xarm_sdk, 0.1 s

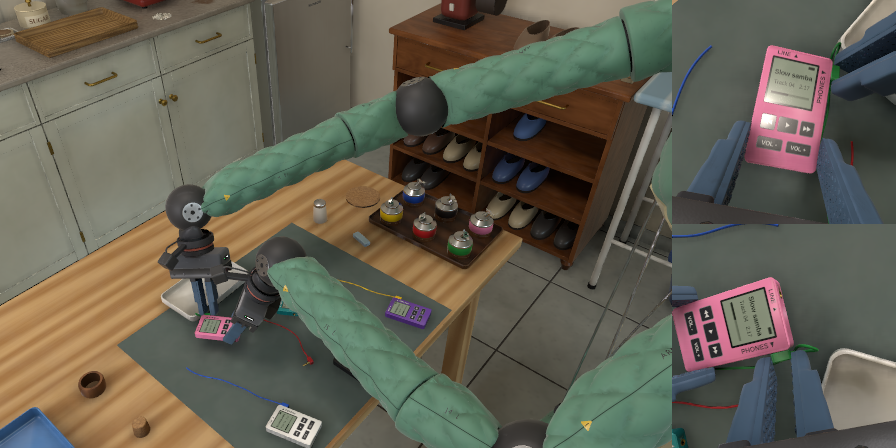R 1003 19 825, -12 36 -92, 98 -11 -17, 13. L 942 65 828, 50 -5 -86, -10 -100 1, 49. Camera 702 814 1688, 4 -78 -63, -100 -5 -1
right.set_servo_cartesian([1003.3, 19.3, 825.3, -169.6, -20.2, 80.2])
right.set_gripper_position(99)
left.set_servo_cartesian([941.9, 65.0, 827.7, 179.6, -30.1, -5.3])
left.set_gripper_position(379)

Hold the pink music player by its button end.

right.set_servo_cartesian([1003.6, 18.9, 825.8, -169.5, -20.1, 80.7])
right.set_gripper_position(215)
left.set_servo_cartesian([941.9, 65.5, 827.4, 179.8, -30.0, -5.3])
left.set_gripper_position(302)
